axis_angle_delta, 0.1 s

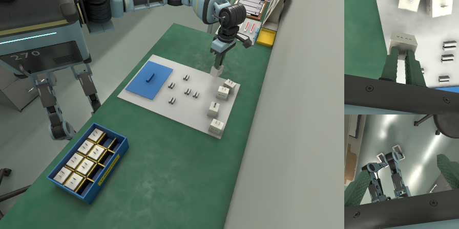R 280 -298 258, 0 0 -100, -26 -97 0, 110. L 382 655 116, 1 0 -100, 35 -94 0, 13. Base. Camera 908 152 682, -51 29 -81, 43 90 5

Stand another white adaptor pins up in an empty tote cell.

right position: 0.0 0.0 0.0
left position: 0.5 -2.0 4.0; rotation: -0.13 0.30 0.95 0.8; gripper: 0.0
